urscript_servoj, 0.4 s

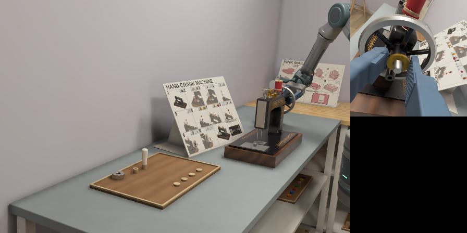R joints 64 44 104 55 92 17, 395 -290 194, 52 81 -28, 85 -50 16, 32. Torso joints 167. Base. Camera 676 1606 521, 9 -97 -23, -99 -11 5
servoj([1.1232, 0.7592, 1.8212, 0.9619, 1.6012, 0.3044])
rq_move(164)
set_torso([0.167])
set_base([0.000, 0.000, 0.0000])

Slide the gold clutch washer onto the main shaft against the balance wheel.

servoj([1.1251, 0.7625, 1.8181, 0.9612, 1.6048, 0.3064])
rq_move(122)
set_base([0.000, 0.000, -0.0003])
